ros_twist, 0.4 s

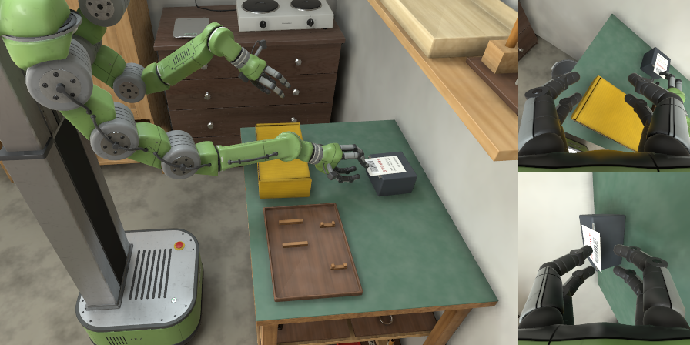R 782 -39 81, 90 7 -43, -43 -4 -90, 29, tips 18 -23 147, 18 22 146, -18 23 147, -18 -23 147. L 551 208 218, 71 6 -70, 42 -83 35, 69, tips 18 43 146, 18 -42 146, -18 -43 147, -18 43 147. Base. Camera 422 -909 894, 4 73 -68, 100 -6 0

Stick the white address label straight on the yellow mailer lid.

right_twist: {linear: {x: 0.069, y: 0.003, z: -0.005}, angular: {x: 0.00, y: 0.00, z: 0.00}}
right_gripper: {position: 0.030}
right_thumb: {thumb_x: 0.000, thumb_y: 0.000, thumb_z: 0.000}
right_index: {index_x: 0.000, index_y: 0.000, index_z: 0.000}
right_middle: {middle_x: 0.000, middle_y: 0.000, middle_z: 0.000}
right_ring: {ring_x: 0.000, ring_y: 0.000, ring_z: 0.000}
left_twist: {linear: {x: 0.000, y: 0.000, z: 0.000}, angular: {x: 0.00, y: 0.00, z: 0.00}}
left_gripper: {position: 0.069}
left_thumb: {thumb_x: 0.000, thumb_y: 0.000, thumb_z: 0.000}
left_index: {index_x: 0.000, index_y: 0.000, index_z: 0.000}
left_middle: {middle_x: 0.000, middle_y: 0.000, middle_z: 0.000}
left_ring: {ring_x: 0.000, ring_y: 0.000, ring_z: 0.000}
cmd_vel: {linear: {x: 0.000, y: 0.000}, angular: {z: 0.000}}
